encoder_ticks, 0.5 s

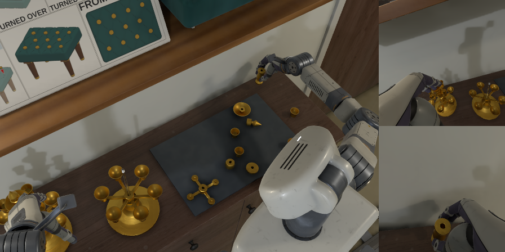R joints 16 57 -8 70 61 -44 33, 590 -582 79, 26 34 -90, 78 -62 0, 20, tips 15 29 124, 24 63 125, 6 64 125, -10 40 59, -21 39 54. L joints 85 84 -34 113 105 -96 41, 400 360 521, 0 -34 -94, -100 0 0, 96, tips 15 12 123, 21 -106 124, 4 -106 125, -13 -107 122, -28 -104 102. Torso joints 749. Base. Camera -28 391 1351, 41 -39 -83, -68 -73 1
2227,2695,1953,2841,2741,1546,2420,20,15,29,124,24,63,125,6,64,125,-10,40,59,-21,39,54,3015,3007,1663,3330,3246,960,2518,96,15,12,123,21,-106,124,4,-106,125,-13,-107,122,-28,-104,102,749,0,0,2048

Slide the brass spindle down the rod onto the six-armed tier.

2174,2724,1956,3084,2716,1468,2515,5,18,55,114,21,48,120,5,52,120,-10,41,57,-21,40,52,3014,3009,1663,3330,3247,961,2518,96,15,12,123,21,-106,124,4,-106,125,-13,-107,122,-28,-104,102,749,0,0,2048
